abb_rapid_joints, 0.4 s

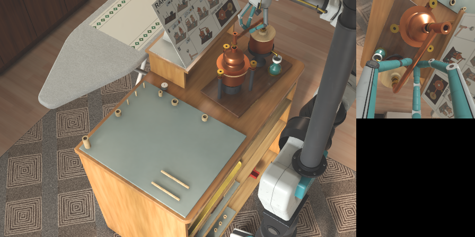R joints 111 90 -92 109 94 -95 28, 473 -556 296, 20 5 -98, 97 -14 20, 7, tips 0 -15 198, 4 6 197, -4 6 196. Torso joints 378. Base. Camera -146 678 1615, 37 -45 -81, -81 -58 -4
MoveAbsJ [110.8,89.8,-91.5,109.0,94.3,-94.7,27.6], vmax, fine, tool0;
g_MoveTo 6.8;
Set_thumb [0.0,-15.2,198.5];
Set_index [4.0,5.9,196.7];
Set_middle [-4.3,5.6,196.4];
Set_torso [377.8];
Set_base [0.0,0.0,0.0];

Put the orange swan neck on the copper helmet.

MoveAbsJ [109.6,90.5,-92.2,109.7,93.6,-92.9,27.6], vmax, fine, tool0;
g_MoveTo 6.3;
Set_thumb [0.0,4.3,191.6];
Set_index [-11.0,-6.2,188.7];
Set_middle [10.6,-5.5,188.4];
Set_base [0.1,-0.2,0.0];
